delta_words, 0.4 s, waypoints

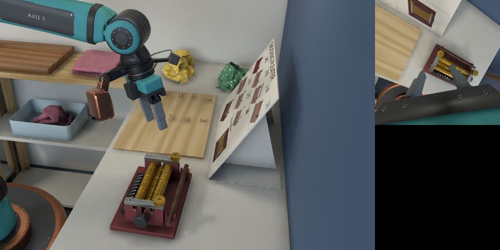R -66 503 848, 25 97 -5, 51 -18 -84, 60. Camera 688, 1 52 85, 100 -2 0

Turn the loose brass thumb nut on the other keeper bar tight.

R left 37 up 34 away 7 tipnear 2 tipright 11 close 1
